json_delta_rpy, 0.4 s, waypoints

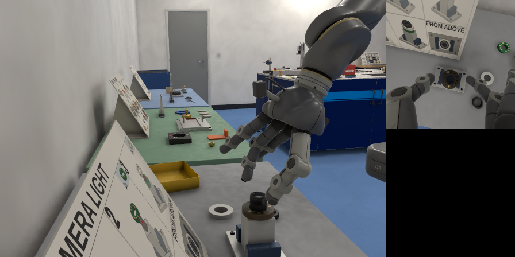R 582 92 150, 49 -2 -87, -4 -100 0, 72, tips 0 -49 176, 30 124 157, 0 46 178, -30 123 159. Base. Camera 865 568 376, -30 -92 -23, -95 32 -2

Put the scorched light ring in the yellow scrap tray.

{"arm": {"position": {"x": 0.2, "y": -0.2, "z": -45.5}, "rotation": {"roll": 0.0, "pitch": 0.0, "yaw": 0.1}, "thumb": {"thumb_x": 0.0, "thumb_y": 0.0, "thumb_z": -0.1}, "index": {"index_x": 0.0, "index_y": -0.9, "index_z": 0.2}, "middle": {"middle_x": 0.0, "middle_y": 0.3, "middle_z": 0.0}, "ring": {"ring_x": 0.0, "ring_y": 2.5, "ring_z": -2.4}}}
